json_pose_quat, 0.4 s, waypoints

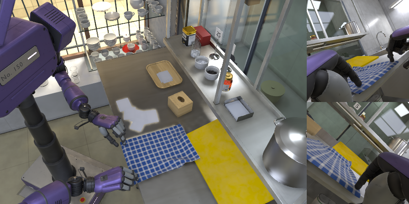R 733 -49 1, 53 36 -77, 58 52 63, 28, tips 26 44 217, 27 120 220, 11 76 129, -17 70 116, -37 69 104. L 529 169 4, 65 -20 -73, -76 -12 -64, 29, tips 26 -43 217, 31 -121 220, 8 -76 130, -18 -70 116, -37 -68 104. Camera 1171 -641 1476, -29 62 -73, 91 42 -1
{"right": {"position": [0.733, -0.049, 0.001], "rotation": [0.173, 0.397, 0.853, 0.289], "gripper": 0.028, "thumb": [0.026, 0.044, 0.217], "index": [0.027, 0.120, 0.220], "middle": [0.011, 0.076, 0.129], "ring": [-0.017, 0.070, 0.116], "little": [-0.037, 0.069, 0.104]}, "left": {"position": [0.529, 0.169, 0.004], "rotation": [0.160, -0.674, 0.642, -0.328], "gripper": 0.029, "thumb": [0.026, -0.043, 0.217], "index": [0.031, -0.121, 0.220], "middle": [0.008, -0.076, 0.130], "ring": [-0.018, -0.070, 0.116], "little": [-0.037, -0.068, 0.104]}}

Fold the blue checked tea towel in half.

{"right": {"position": [0.738, -0.045, 0.023], "rotation": [0.173, 0.397, 0.854, 0.289], "index": [0.026, 0.120, 0.219], "ring": [-0.018, 0.070, 0.115]}, "left": {"position": [0.529, 0.159, 0.025], "gripper": 0.028, "thumb": [0.026, -0.044, 0.217], "index": [0.029, -0.120, 0.220]}}
